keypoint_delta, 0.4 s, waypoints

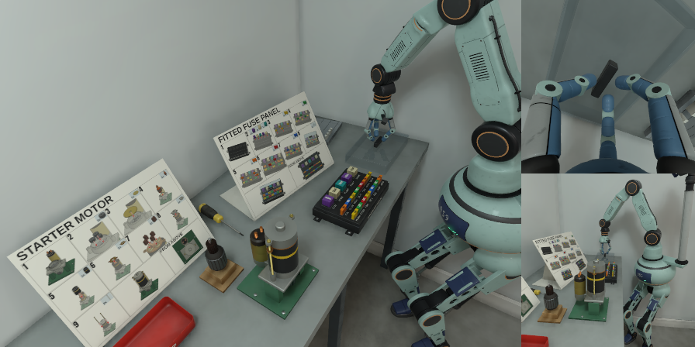R 386 698 1099, 0 100 0, -79 0 61, 27, tips 0 -26 146, 17 10 146, -17 9 146. Base. Camera 774, -6 60 79, 100 10 0

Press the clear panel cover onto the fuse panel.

R500517501504499497496499503i501500501m500500500 B500500500
